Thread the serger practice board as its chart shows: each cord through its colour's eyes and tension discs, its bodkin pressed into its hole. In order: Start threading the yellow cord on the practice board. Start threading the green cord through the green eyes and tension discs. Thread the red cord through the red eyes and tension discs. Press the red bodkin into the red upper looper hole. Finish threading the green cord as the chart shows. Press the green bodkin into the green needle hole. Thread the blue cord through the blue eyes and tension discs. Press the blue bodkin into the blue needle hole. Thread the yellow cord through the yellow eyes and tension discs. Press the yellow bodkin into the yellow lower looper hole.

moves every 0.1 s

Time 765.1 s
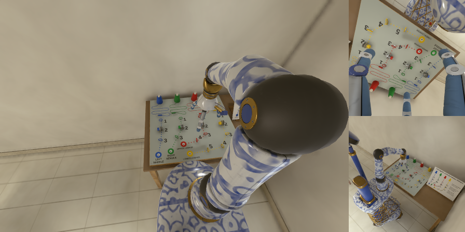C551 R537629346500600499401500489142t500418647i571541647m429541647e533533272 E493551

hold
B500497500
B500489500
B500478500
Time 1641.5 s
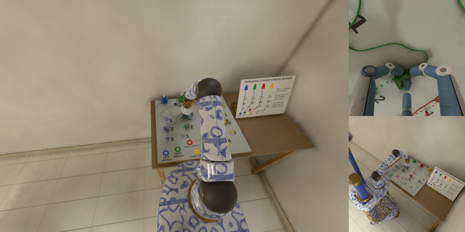C551 R523699402499599511580495560017t500483633i514508631m486508633e531579338 E494551

hold
hold
hold
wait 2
R500500499501500500500t500499499i501501500m498501500
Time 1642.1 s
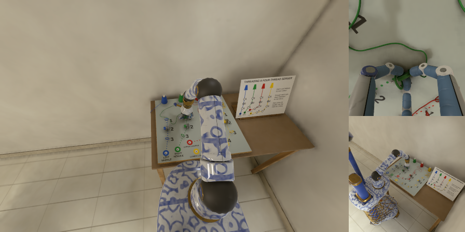C551 R523699402499599510580495560017t500483633i514508631m486508633e531579338 E494551

R500500498503500500500
hold
Rt500499500
hold
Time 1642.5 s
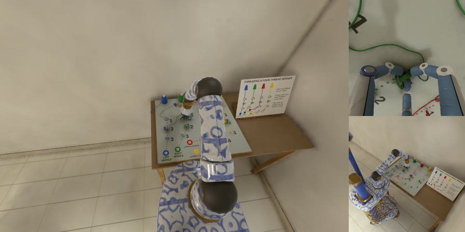C551 R523699401499599513580493560019t500482632i515508632m484509633e531578338 E494551

hold
Rt500499500
hold
hold
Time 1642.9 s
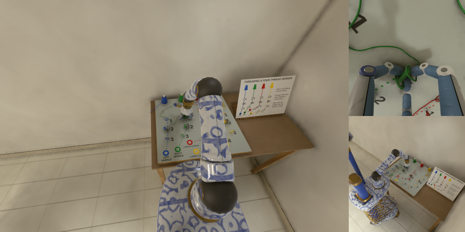C551 R523699401499599513580493560020t500481632i515509632m484509633e531578338 E494551

hold
hold
hold
hold
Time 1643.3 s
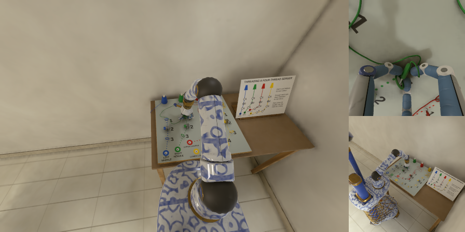C551 R523699401499599513580493560020t500481632i515509632m484509633e531578338 E494551

hold
Rt500501501
hold
hold
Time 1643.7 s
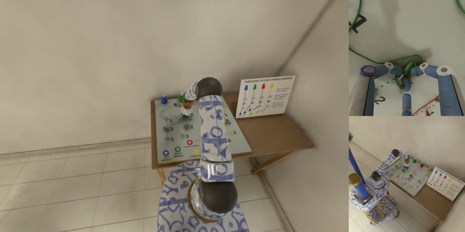C551 R522699401499599513580493560020t500482633i515509632m484509633e531578338 E494551

hold
Rt500500499
hold
hold
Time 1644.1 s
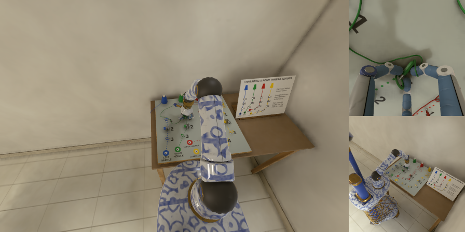C551 R523699401499599513580493560020t500482633i515509632m484509633e531578338 E494551

R500501502t500505500i498499501m503498500
R500501504i497498501m504497500
Rt500505500
R500500502t500499500m504498500
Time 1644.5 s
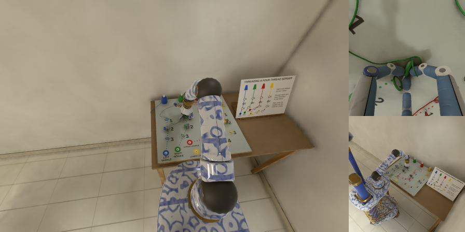C551 R522700402499599513580493560014t500485633i513508633m487507633e531579338 E494551

Rt500502498i498498498m502499498
R500500500i498498498m502499498
Rt500503499
hold
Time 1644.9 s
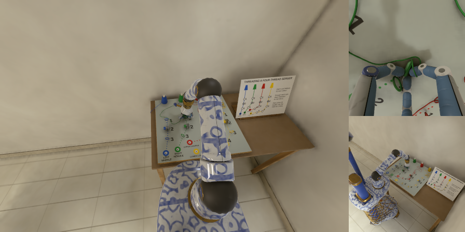C551 R522700402499599513580493560012t500486632i512508632m489507631e531579338 E494551

hold
R499497503
R497493505
R496490507
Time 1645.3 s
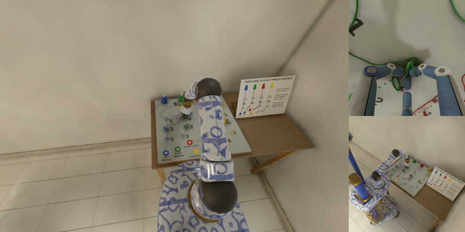C551 R522698403499599513580493560011t500486633i512508632m490507631e530579338 E494551

R496486508
R497482506
R498477505501500501500
R499473505503500501500
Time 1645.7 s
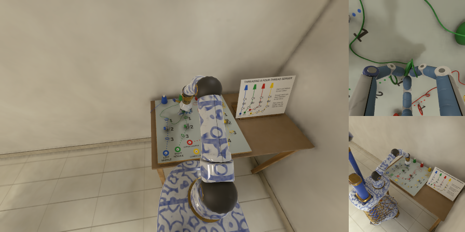C551 R521691406498599514580493560011t500486633i512508632m490507631e530576337 E494551

R500471505503500500500
R501469505504499500500
R502469505504499501500
R503469504505500501500
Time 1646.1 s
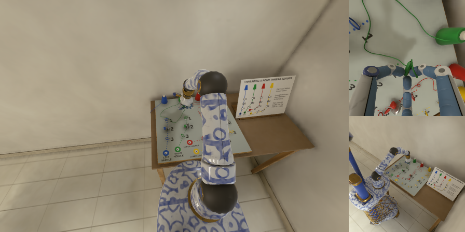C551 R521677409497598520579490560011t500486633i512508632m490507631e531568332 E494551

R503469504505500501500
R503469504505499501500
R504469504506499501500
R505470504506499501500
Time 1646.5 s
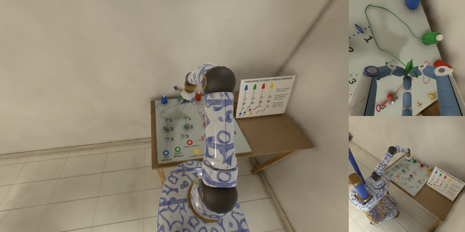C551 R522664411496596528579486559011t500486633i512508632m490507631e533560325 E494551

R505470504506499501500
R505470504507499501500
R506470503507500501500
R506470503507500501500
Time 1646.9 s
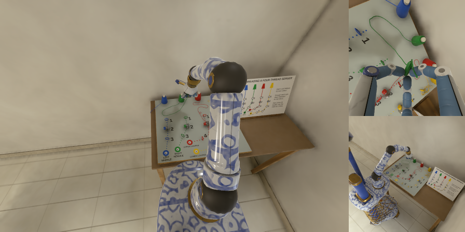C551 R525650413494592538579481558011t500486633i512508632m490507631e535553319 E494551

R505471503506499501500
R505474503506499501500
R505478503506500501500
R504482502505500501500
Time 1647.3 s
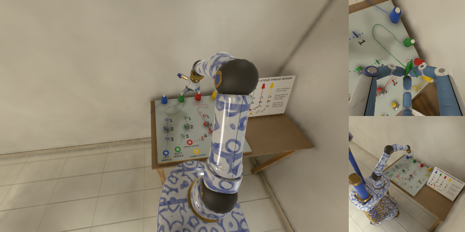C551 R527639414492588546579477557011t500486633i512508632m490507631e537548312 E494551

R504486501504499500500
R502492501
hold
hold
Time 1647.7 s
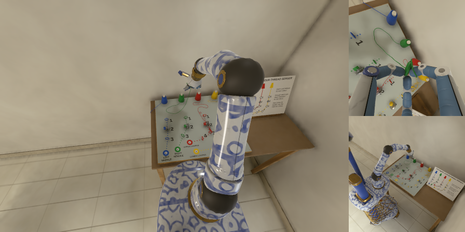C551 R528635415492587549578475557011t500486633i512508632m490507631e538547310 E494551

hold
hold
hold
hold
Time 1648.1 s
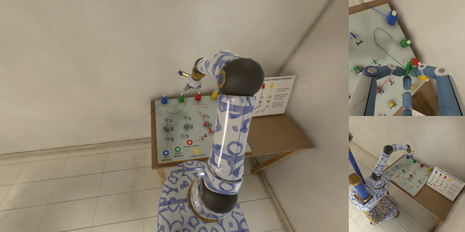C551 R528635415492587549578475557011t500486633i512508632m490507631e538547310 E494551

hold
hold
hold
R502494501
R503488502
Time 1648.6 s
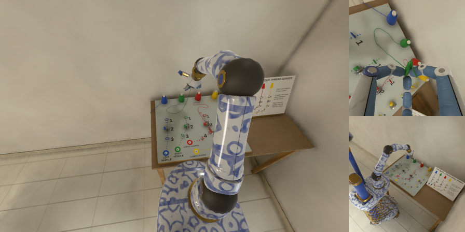C551 R528634415492587549578475557011t500486633i512508632m490507631e538547310 E494551

R503482504
R504478505
R505474507
R505471508e505499499
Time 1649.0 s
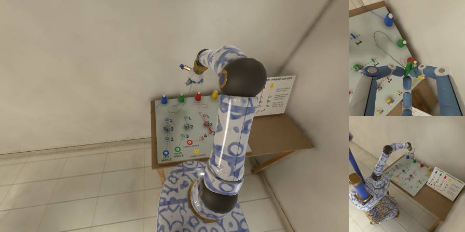C551 R530625417492587549578475557011t500486633i512508632m490507631e538546309 E494551

R505473507
R505476506
R503481505
R502486503
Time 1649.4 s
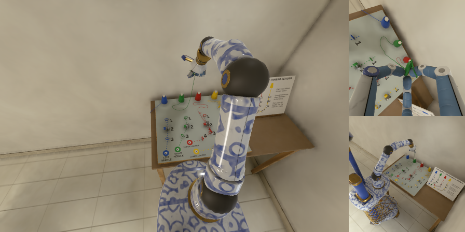C551 R532615420492587549578475557011t500486633i512508632m490507631e540546309 E494551

R501493502
hold
hold
hold
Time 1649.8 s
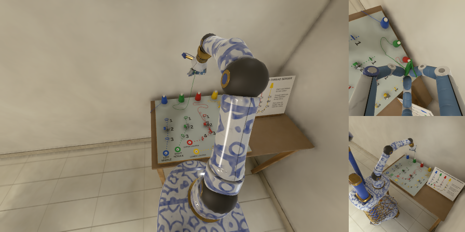C551 R532613421492587549578475557011t500486633i512508632m490507631e540546309 E494551

hold
hold
B499500500
B493499500
